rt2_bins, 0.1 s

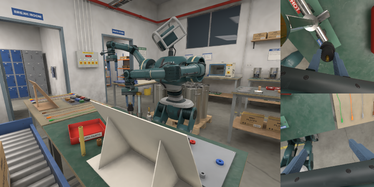R 285 -437 362, 0 0 -100, 0 -100 0, 110. L 392 -85 130, -1 0 -100, 72 -69 0, 31. Base. Camera 984 591 395, -70 -68 -20, -70 72 -2

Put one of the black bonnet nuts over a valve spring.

0 128 128 128 128 128 128 0 128 128 128 128 128 88 208 128 128 128
